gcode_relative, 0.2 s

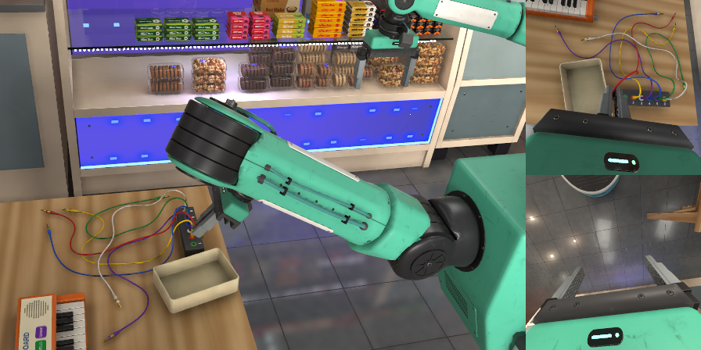R 561 96 305, 0 0 -100, 0 100 0, 110. L 345 553 107, 8 60 -80, 99 -11 1, 6. Camera -573 742 940, 76 -26 -59, -26 -96 9

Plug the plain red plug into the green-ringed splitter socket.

T1 G91 G1 X0.0 Y0.1 Z0.0
T2 G91 G1 X11.9 Y-7.5 Z1.1 A7.9 B0.0 C2.2 S0.0
